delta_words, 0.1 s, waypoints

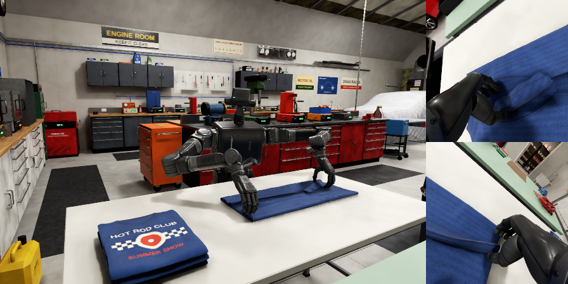R 151 451 1052, 0 100 -1, 46 -1 -89, 45, tips 15 17 125, 21 76 125, 4 76 125, -12 77 121, -27 79 109. L 573 441 1357, -21 95 22, -65 -31 69, 45, tips 15 -17 124, 21 -77 125, 4 -77 125, -13 -77 121, -28 -78 110. Base. Camera 1287, 0 16 99, 100 -1 0

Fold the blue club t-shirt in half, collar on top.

R left 1 up 2 away 4 tipaway 4 tipleft 2 open 1t500499499i500500500m500500500r500500500l500500500 L left 1 up 1 tipaway 2 tipleft 2 open 1t500501501i500501500m500500499r500500500l500501500 B500500500
